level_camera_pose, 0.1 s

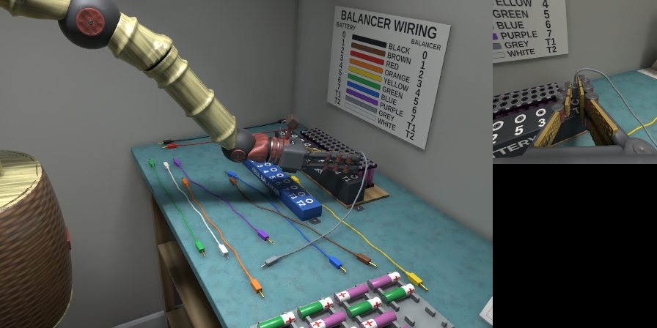R 252 460 917, 98 18 5, 6 -2 -100, 10. Base. Camera 576, 0 45 89, 100 0 0
R563615479598518505506498400010 B500500500

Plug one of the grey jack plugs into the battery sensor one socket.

R563617479598518505506498400000
